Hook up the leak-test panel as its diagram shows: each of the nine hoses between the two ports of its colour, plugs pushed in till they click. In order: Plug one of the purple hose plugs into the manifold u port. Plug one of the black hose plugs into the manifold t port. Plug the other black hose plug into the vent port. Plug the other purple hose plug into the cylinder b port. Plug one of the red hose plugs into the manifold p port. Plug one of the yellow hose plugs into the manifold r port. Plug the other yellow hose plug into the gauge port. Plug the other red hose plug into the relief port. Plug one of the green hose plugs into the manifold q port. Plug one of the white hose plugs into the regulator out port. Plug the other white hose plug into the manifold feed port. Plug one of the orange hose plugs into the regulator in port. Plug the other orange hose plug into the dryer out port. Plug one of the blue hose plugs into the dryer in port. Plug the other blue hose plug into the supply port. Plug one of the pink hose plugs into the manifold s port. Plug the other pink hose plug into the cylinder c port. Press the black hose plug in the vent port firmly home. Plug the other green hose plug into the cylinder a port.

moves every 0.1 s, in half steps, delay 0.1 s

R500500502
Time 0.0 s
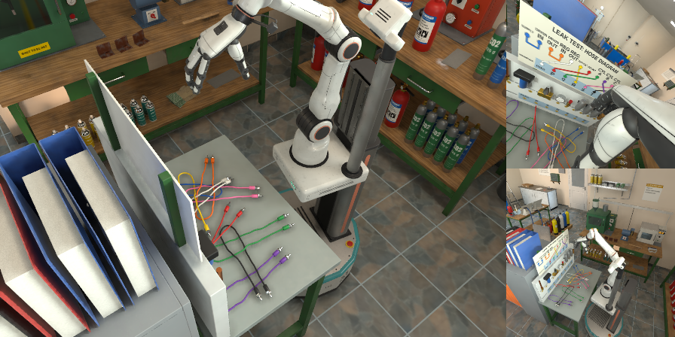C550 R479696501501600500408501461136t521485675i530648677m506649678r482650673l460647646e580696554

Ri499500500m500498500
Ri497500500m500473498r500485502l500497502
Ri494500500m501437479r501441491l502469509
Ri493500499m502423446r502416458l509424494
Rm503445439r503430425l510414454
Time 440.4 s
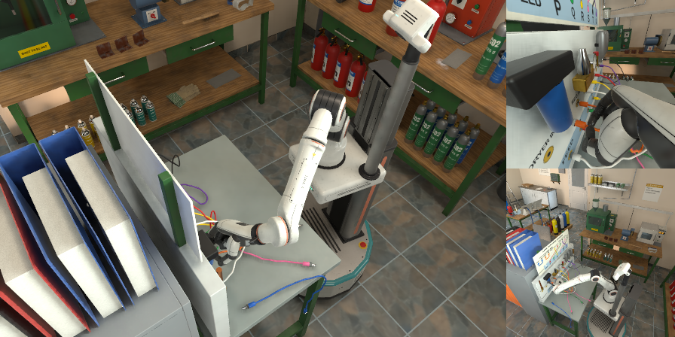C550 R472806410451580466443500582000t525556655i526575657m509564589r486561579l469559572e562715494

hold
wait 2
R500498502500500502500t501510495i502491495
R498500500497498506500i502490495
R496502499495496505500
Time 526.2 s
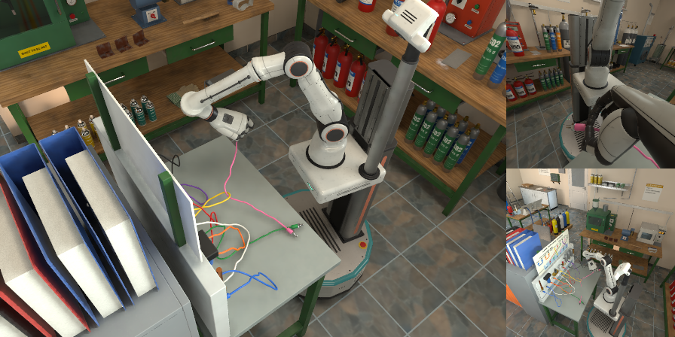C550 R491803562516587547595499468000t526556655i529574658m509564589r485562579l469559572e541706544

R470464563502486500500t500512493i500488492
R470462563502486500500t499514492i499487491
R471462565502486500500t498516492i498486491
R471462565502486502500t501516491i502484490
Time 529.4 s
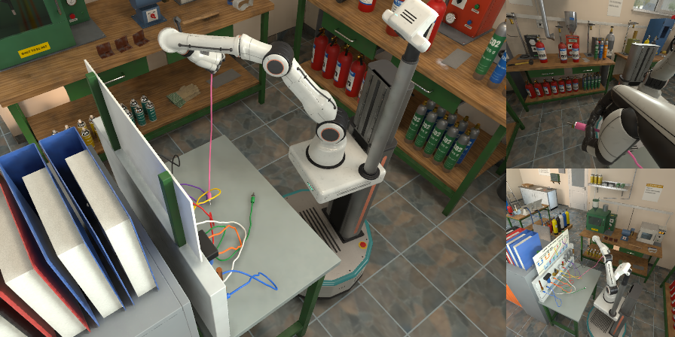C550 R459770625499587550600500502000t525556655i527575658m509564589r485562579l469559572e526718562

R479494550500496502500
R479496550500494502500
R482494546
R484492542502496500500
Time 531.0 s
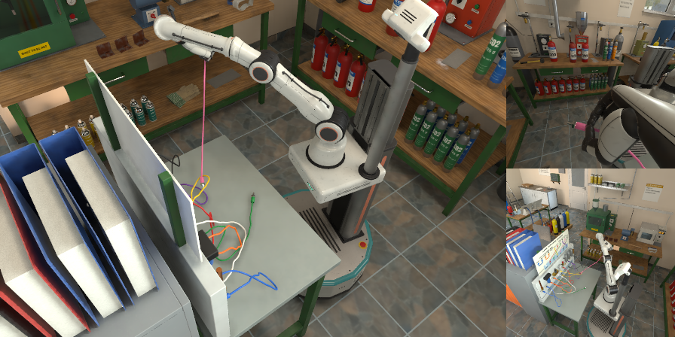C550 R450769644497587548600500507000t525556655i527575658m509564589r485562579l469559572e516733571

hold
hold
hold
hold
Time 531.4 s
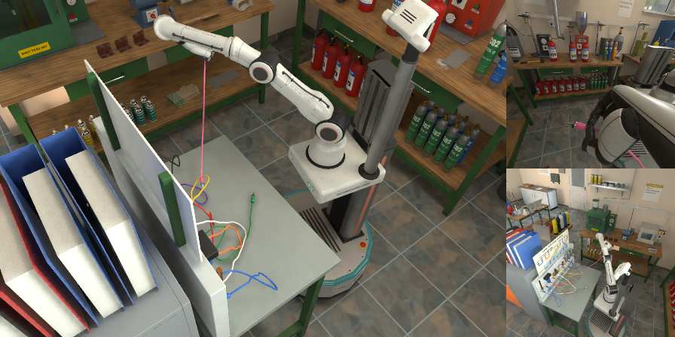C550 R450769644497587548600500507000t525556655i527575658m509564589r485562579l469559572e516733571

hold
R512498504
R523498511500502500500
R534500517498506500500
R542502518498508500500
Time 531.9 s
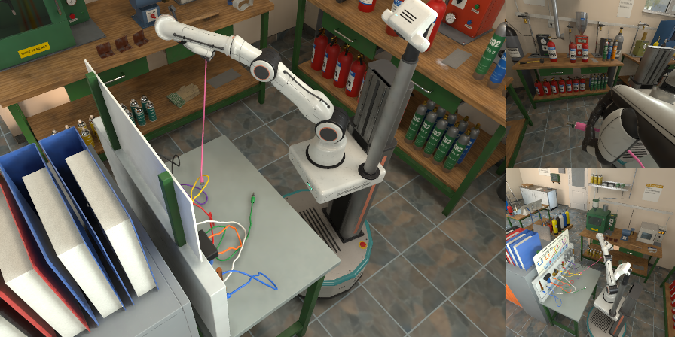C550 R453769645497587549600500506000t525556655i527575658m509564589r485562579l469559572e517731571

R544502520498510502500
R546500522498512500500
R544502522498512500500
R546504522498512500500
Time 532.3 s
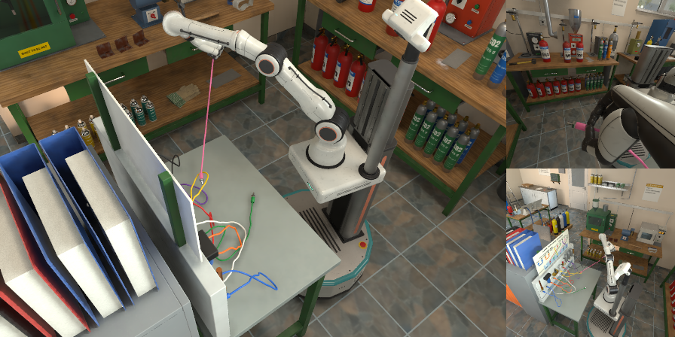C550 R461770650500588548600500499000t525556655i527575658m509564589r485562579l469559572e522727574

R546502522498512500500
R544502522498512500500
R544502522498512500500
R544502522498514500500
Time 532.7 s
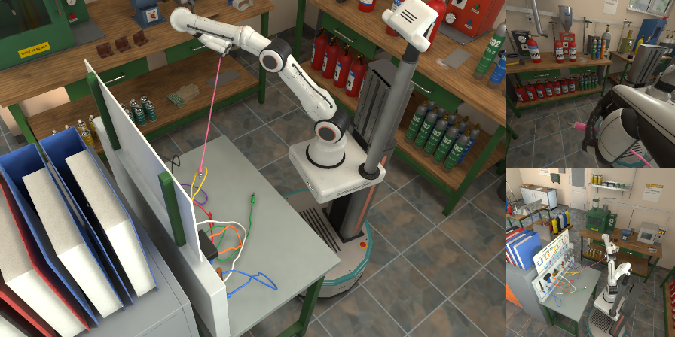C550 R471771655504589546599500490000t525556655i527575658m509564589r485562579l469559572e526724576

R544502522498512500500
R544504522498510500500
R538502517500508500500
R531500512
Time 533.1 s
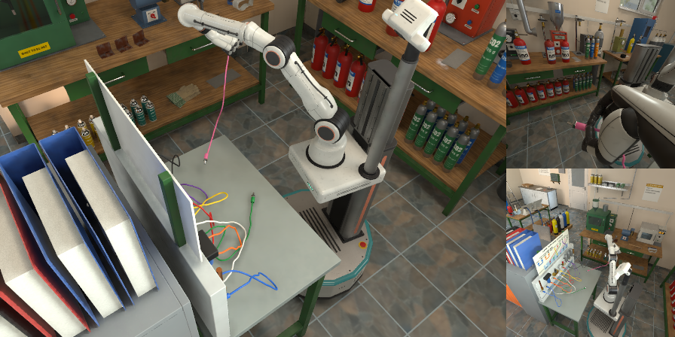C550 R480772660508589545598500481000t525556655i527575658m509564589r485562579l469559572e529722580

R519498507
R508498501t501515492i502485491
Rt501511494i502489493r500500499
Rt500508496i500492495
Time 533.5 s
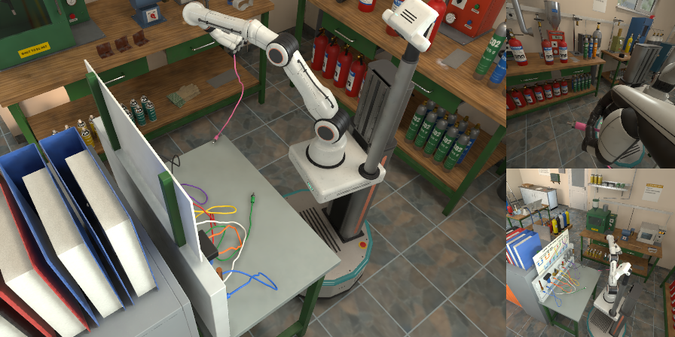C550 R484772662509589545598500479000t526556655i528575658m509564589r485562579l469559572e532720580

hold
hold
hold
hold
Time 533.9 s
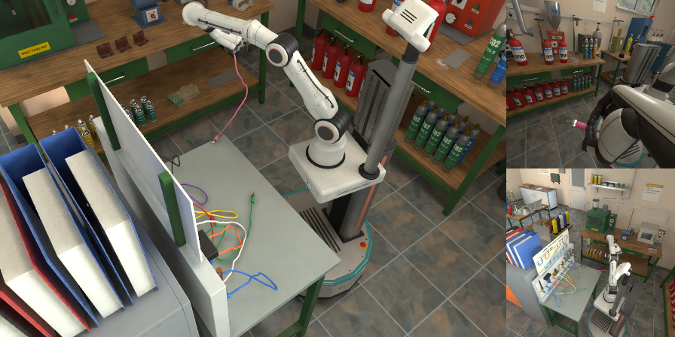C550 R484772662509589545598500479000t525556656i527575658m509564589r486561579l469559572e532721580

hold
hold
hold
hold
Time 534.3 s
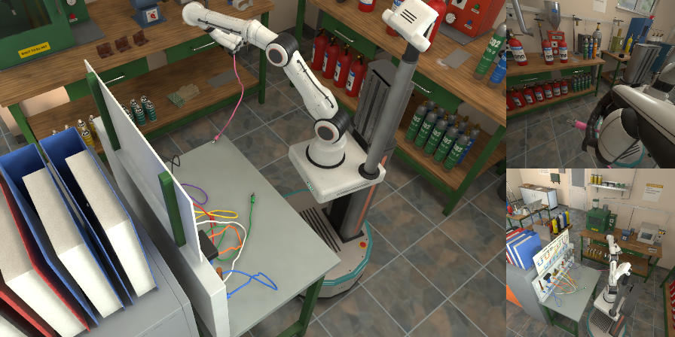C550 R484772662509589545598500479000t525556656i527575658m509564589r486561579l469559572e532721580

hold
hold
hold
hold
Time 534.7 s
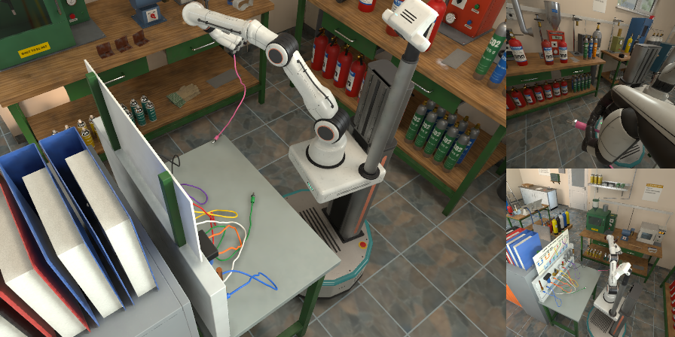C550 R484772662509589545598500479000t525556656i527575658m509564589r486561579l469559572e532721580

hold
hold
R490496481499500504500
R479496461499500508500
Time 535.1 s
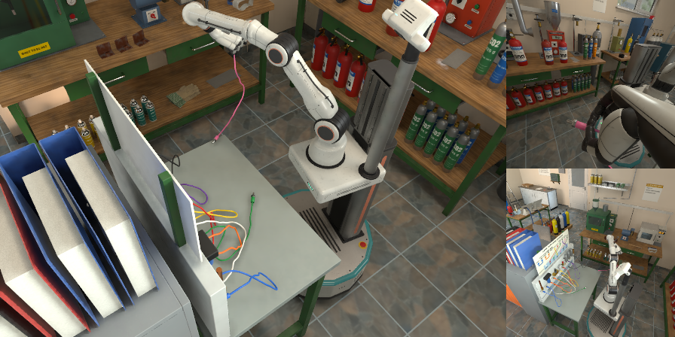C550 R484772662509589545598500479000t525556656i527575658m509564589r486561579l469559572e532721580

R474494452500504518500
R475494456501512526500t500509495i501491494
R481494463498516530500t501511494i502489493
R484496468498518532500t501512494i502488493
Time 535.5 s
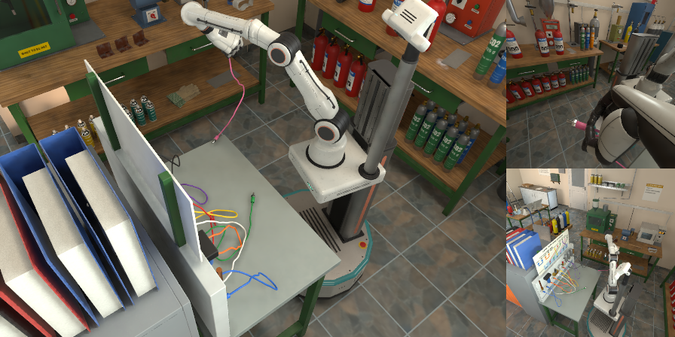C550 R478772653500589545596513475000t525556656i526575658m509564589r486561579l469559572e534717576

R487496472498520532500t502513493i503486492
R489494476496522530500t502515492i503485491
R489494478494522529500t502516491i504484490
R489496478494522529500
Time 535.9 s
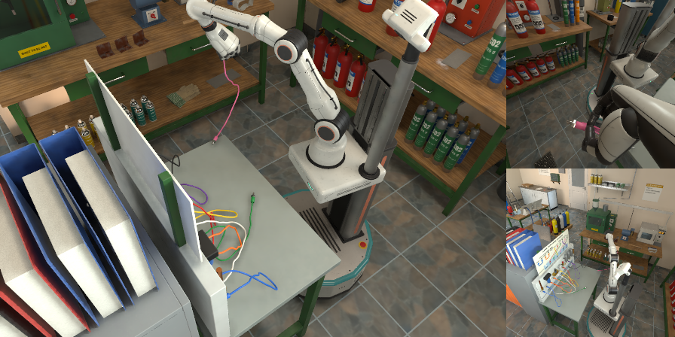C550 R473771647486588546586534461000t526556656i528575658m509564589r486561579l469559572e539712574

R491496479494524528500
R491494479495524526500
R491496479493524525500
R491496479493524525500
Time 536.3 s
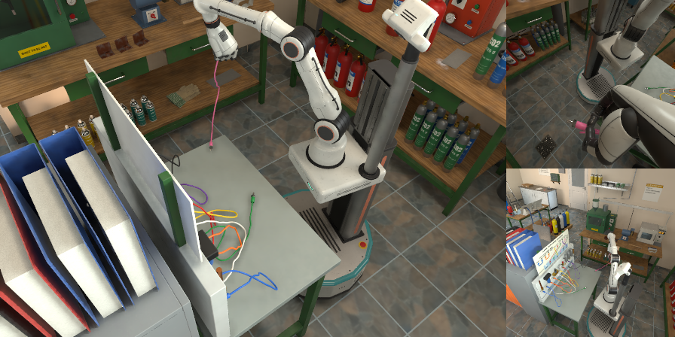C550 R470770643477586546568548445000t524556656i526575658m509564589r486561579l469559572e545708572

R490496481493524525500
R491496479491526525500
R491496479491526523500
R489494478491526523500
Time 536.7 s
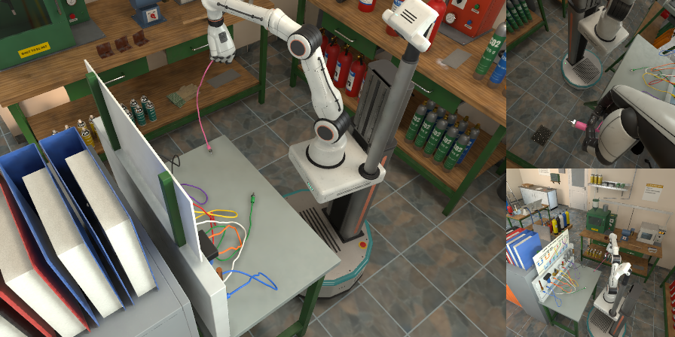C550 R467770639470583547546556431000t524556656i526575658m509564589r486561579l469559572e551705570

R489496478491526523500
R490496481489526523500
R490494481489526523500
R490494481489526521500
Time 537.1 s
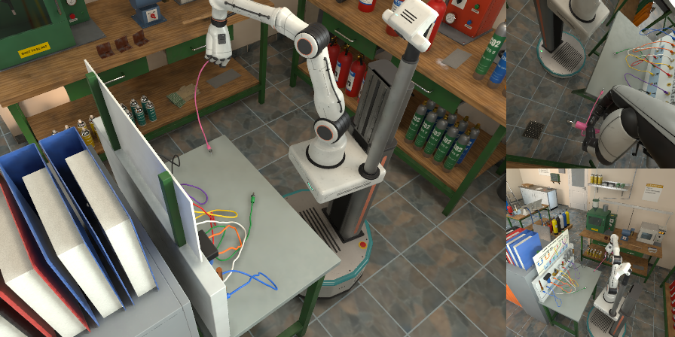C550 R464769635466581548520556420000t524556656i526575658m509564589r486561579l469559572e557702567

R491494479489526521500
R491494479489526521500
R491492479487526521500
R491492479487528521500
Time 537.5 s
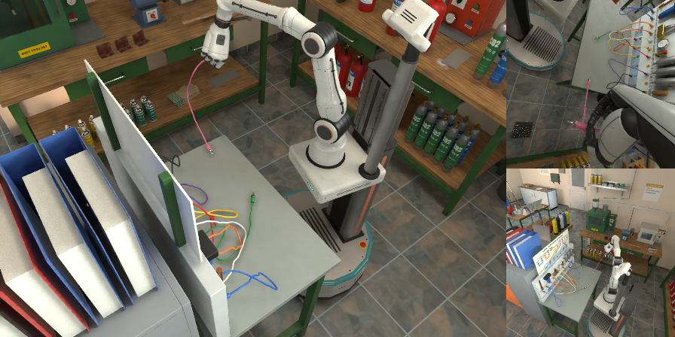C550 R461769630465579549494551414000t524556656i526575658m509564589r486561579l469559572e562699563

R491492479487528521500
R491492479487526519500
R491490479486526518500
R491490479486526518500
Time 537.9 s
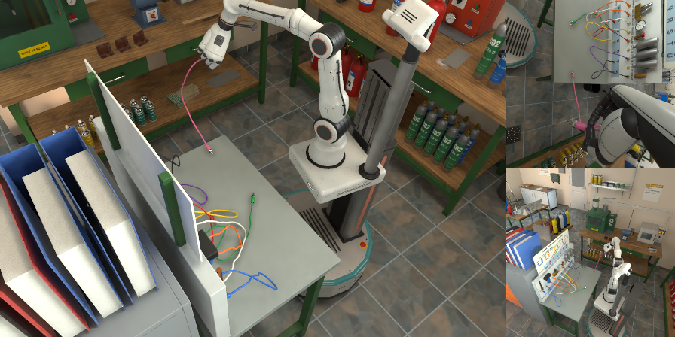C550 R458767626464579549468540414000t524556656i526575658m509564589r486561579l469559572e568697559

R491490479487526521500
R491490479487526521500
R491488479486526518500
R493488479484526518500
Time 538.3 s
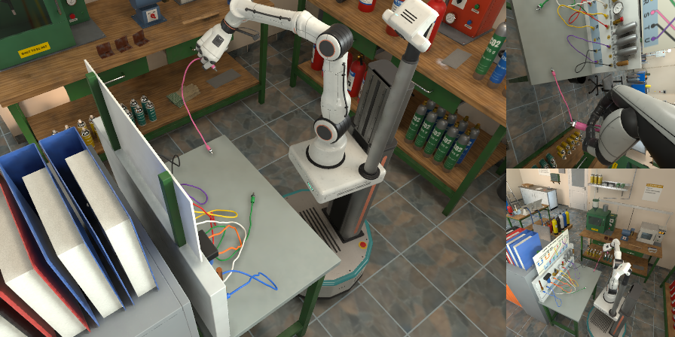C550 R456765622463579549446525419000t524556656i526575658m509564589r486561579l469559572e574696555

R493488479486526518500
R492486481486526518500
R491484479483526520500
R493486479484526518500
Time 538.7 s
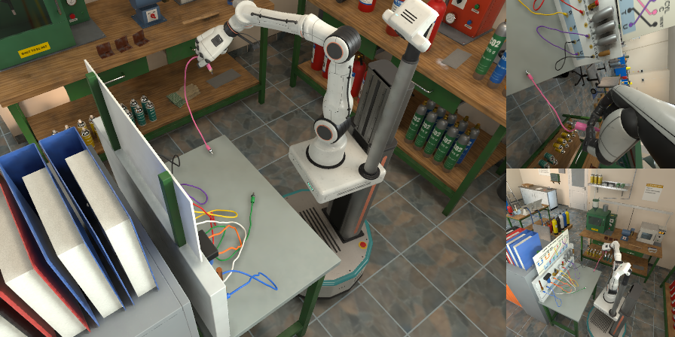C550 R454763618463580547428507431000t524556656i526575658m509564589r486561579l469559572e579695550

R494484481486526518500
R492482481485526520500
R493482479483524520500
R494484481482524518500
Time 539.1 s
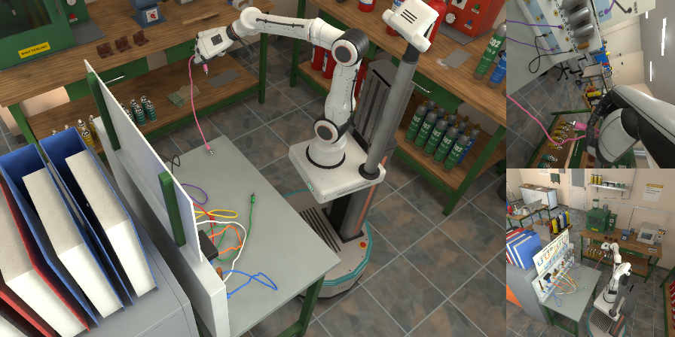C550 R452760613461581544415488448000t524556656i526575658m509564589r486561579l469559572e585695545

R494482483484524518500
R494482481484524518500
R495480479481524520500
R496478481481524520500
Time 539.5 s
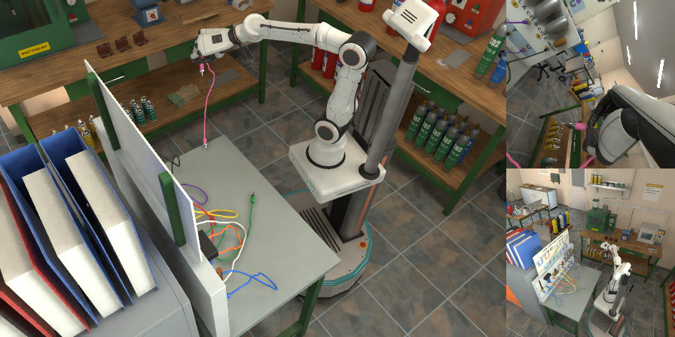C550 R450756609459582540410470468000t524556656i526575658m509564589r486561579l469559572e591695542

R494478481483522520500
R493474479483522520500
R493466473483524522500
R492456467487524524500
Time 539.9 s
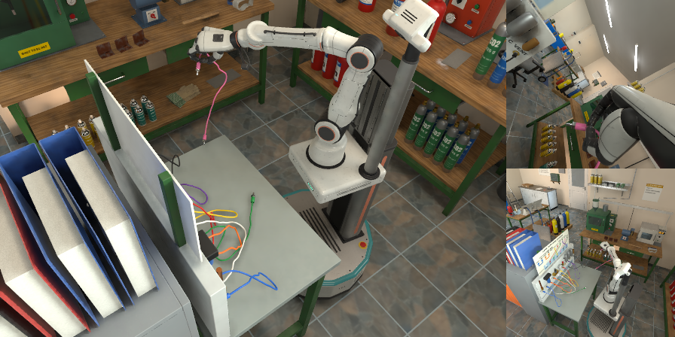C550 R448751605453581537412454490000t524556656i526575658m509564589r486561579l469559572e597696539

R491442459490524527500
R490430454492524529500
R493436461488522527500
R496450471485520522500
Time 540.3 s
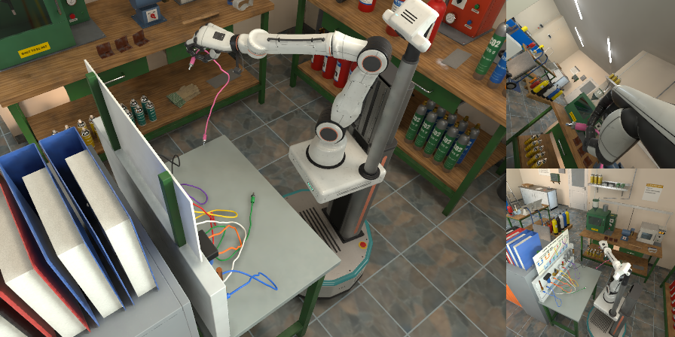C550 R446739596445574539423437511000t524556656i526575658m509564589r486561579l469559572e605698539

R498460482481518522500
R500468488479516519500
R499474490478516517500
R499478492476516517500
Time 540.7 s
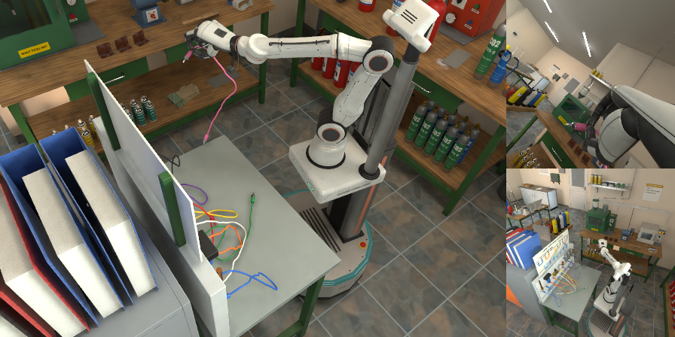C550 R445730592439570537438428531000t524556656i526575658m509564589r486561579l469559572e608698541

R499480492476516517500
R499478492476516517500
R499478492476516517500
R501480494474516517500
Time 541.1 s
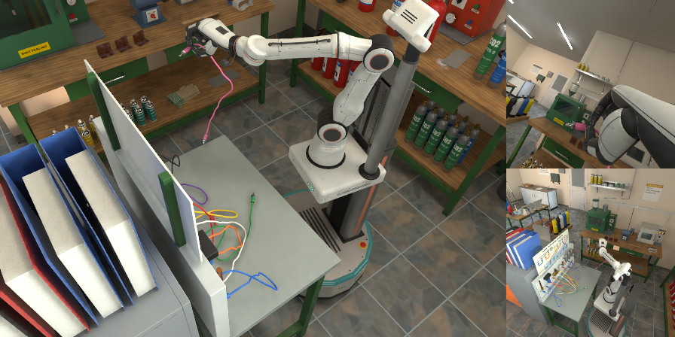C550 R445725589434568532453429552000t523556656i526575658m509564589r486561579l469559572e608698543

R501480494474516517500
R501478494476516515500
R501478494476516515500
R501480494474516515500
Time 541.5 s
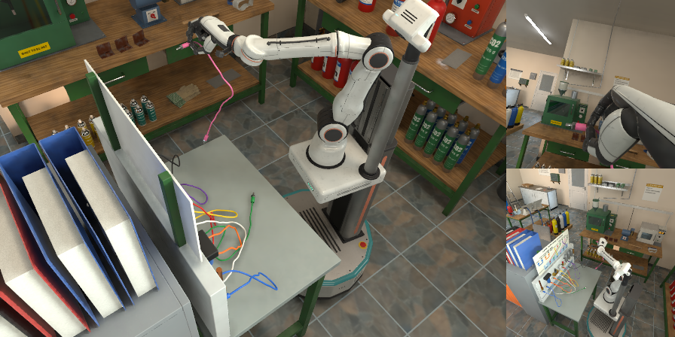C550 R444720588429565527469436571000t523556656i526575658m509564589r486561579l469559572e607698545

R501478494474516515500
R501480494476516515500
R503480494476516515500
R503478496474518515500
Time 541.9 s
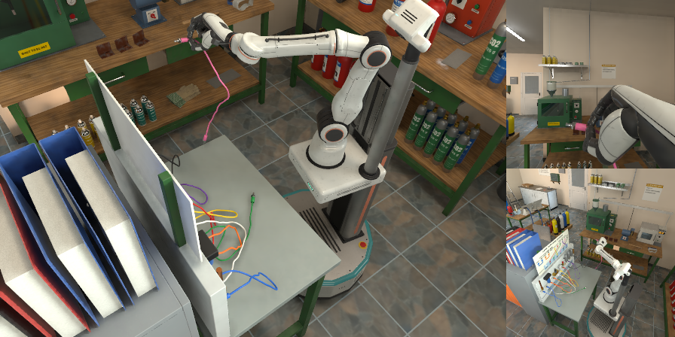C550 R444715586424561524486449585000t523556656i526575658m509564589r486561579l469559572e605697546

R501476496474518515500
R501476496476516515500
R503474496476516515500t503517491
R503472496474516515500
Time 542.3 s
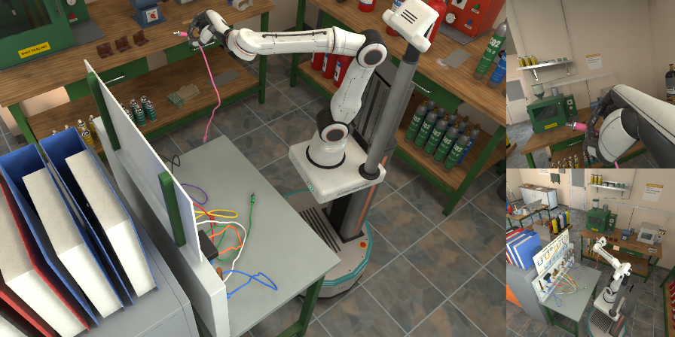C550 R445710585420556522503467594000t523556656i526575658m509564589r486561579l469559572e601696547

R503470496474516515500
R505464495476516517500
R505452493478514517500
R507440491480512518500
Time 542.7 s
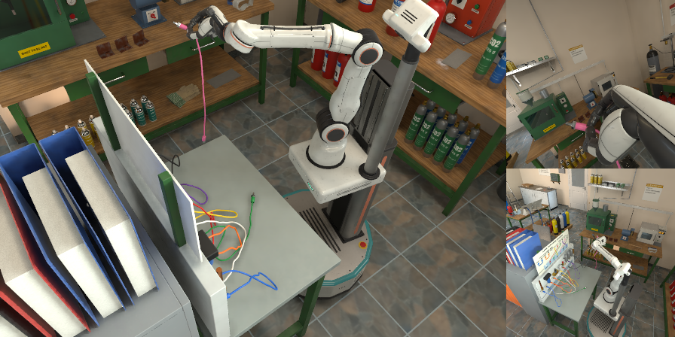C550 R445703584416550522518488597000t523556656i526575658m509564589r486561579l469559572e597696547

R510434487486506512500
R510434483495502505500
R508456489500500502500
R503486496
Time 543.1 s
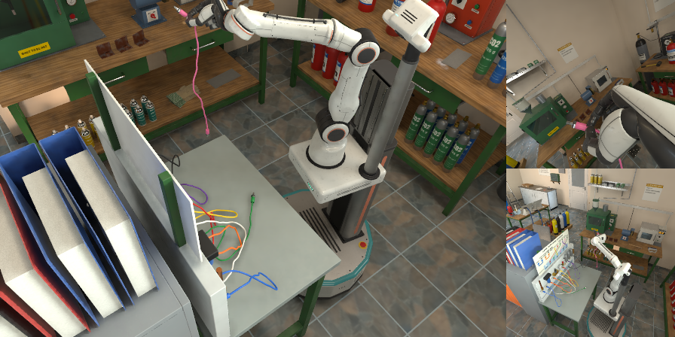C550 R447689581413544522525500597000t523556656i526575658m509564589r486561579l469559572e594695548

hold
hold
hold
hold
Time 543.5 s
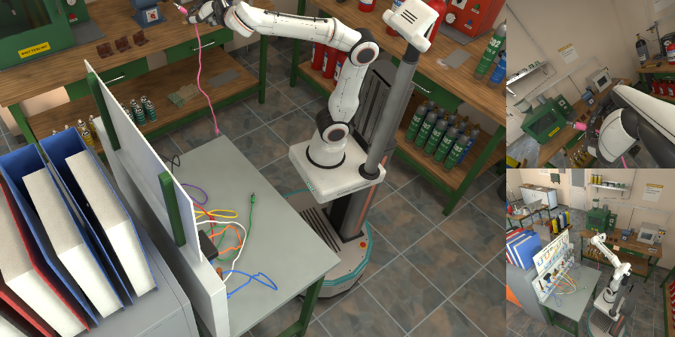C550 R447687580413544522525500597000t523556656i526575658m509564589r486561579l469559572e594695548

hold
R500500502
hold
hold
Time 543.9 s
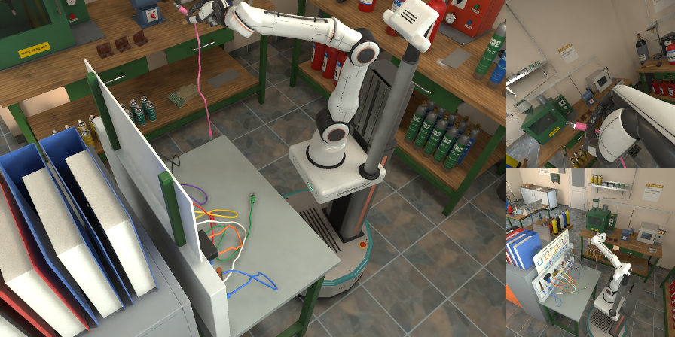C550 R447687581413544522525500597000t523556656i526575658m509564589r486561579l469559572e594695548

hold
R508494483
R515488464
R515492460
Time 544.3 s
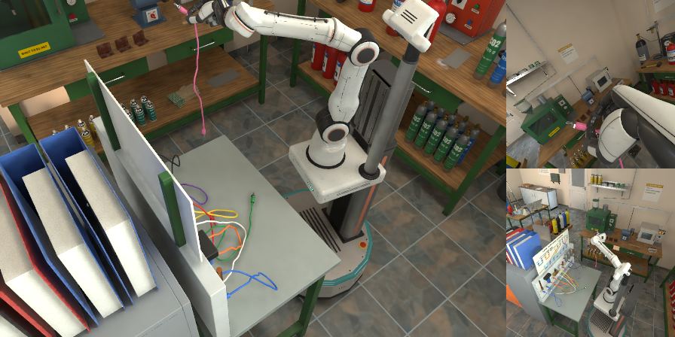C550 R447687579413544522525500597000t523556656i526575658m509564589r486561579l469559572e594695548

R513500465
R510504469
R512506469
R512506469
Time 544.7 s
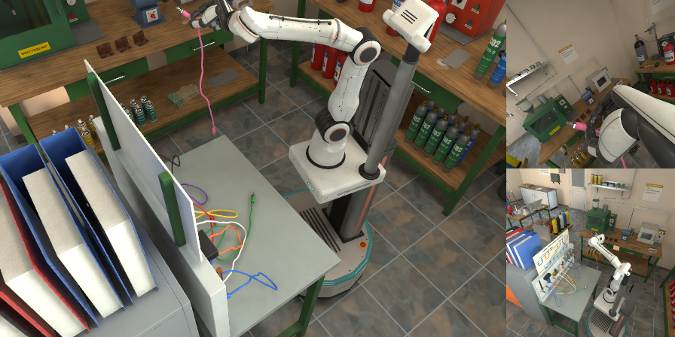C550 R451687571413544523525500597000t523556656i526575658m509564589r486561579l469559572e595696549

R512504469
R510504469
R512506469
R512506469
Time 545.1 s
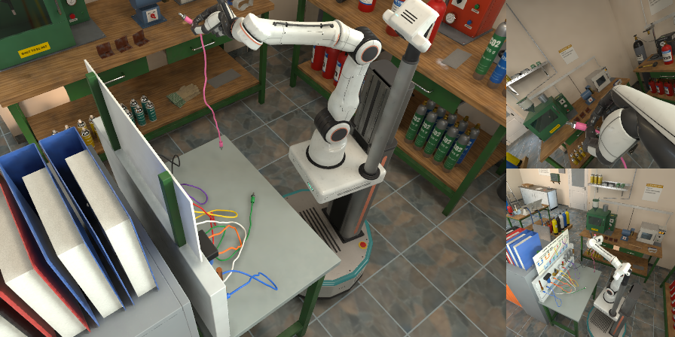C550 R453688564413544523525500597000t523556656i526575658m509564589r486561579l469559572e596696550

R512504469
R510504469
R510504473
R506502485
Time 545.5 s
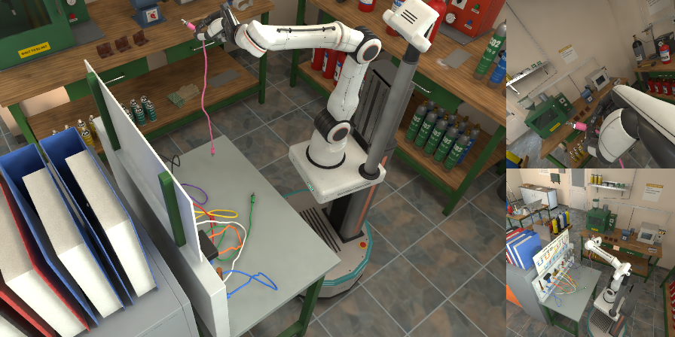C550 R456689557413544523525500597000t523556656i526575658m509564589r486561579l469559572e595696551

hold
hold
hold
hold
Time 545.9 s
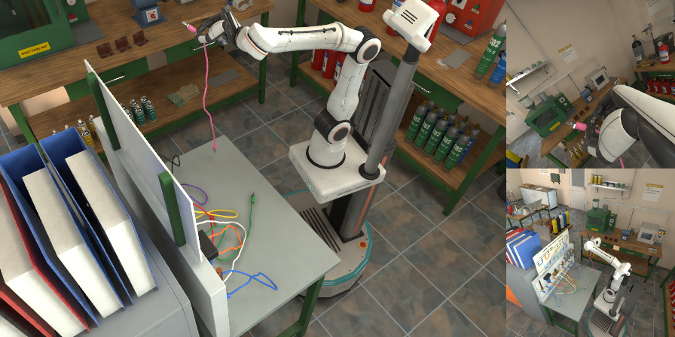C550 R457690555413544522525500597000t523556656i526575658m509564589r486561579l469559572e595696552

hold
hold
hold
hold
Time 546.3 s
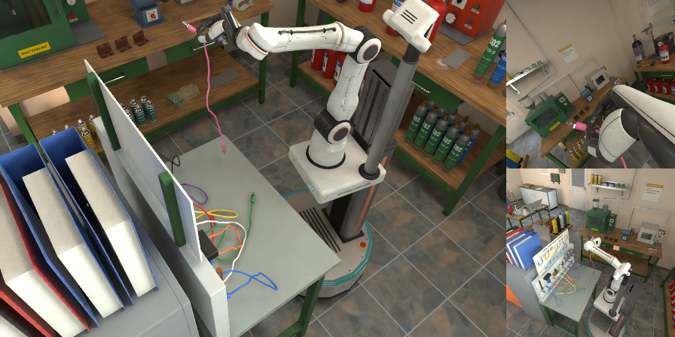C550 R457689555413544522525500597000t523556656i526575658m509564589r486561579l469559572e595696552

hold
hold
hold
hold
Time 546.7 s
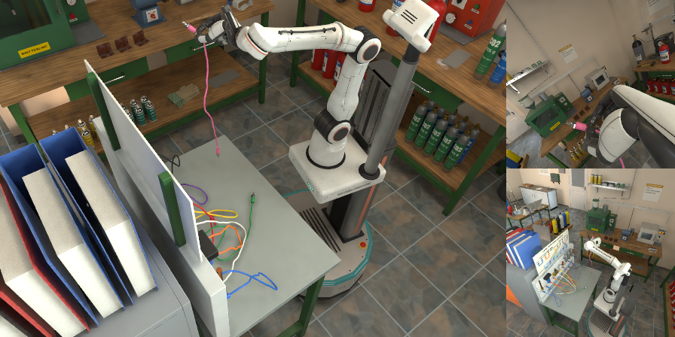C550 R457689555413544522525500597000t523556656i526575658m509564589r486561579l469559572e595696552

hold
hold
hold
hold
